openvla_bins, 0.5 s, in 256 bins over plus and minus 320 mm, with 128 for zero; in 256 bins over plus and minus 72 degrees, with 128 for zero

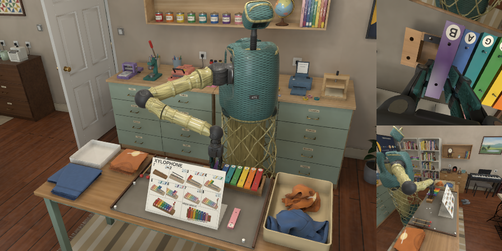R 166 245 1911, 5 88 48, 93 14 -35, 32. Base. Camera 1266, -5 -88 -48

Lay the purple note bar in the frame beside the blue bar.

129 130 129 129 129 129 0 128 128 128
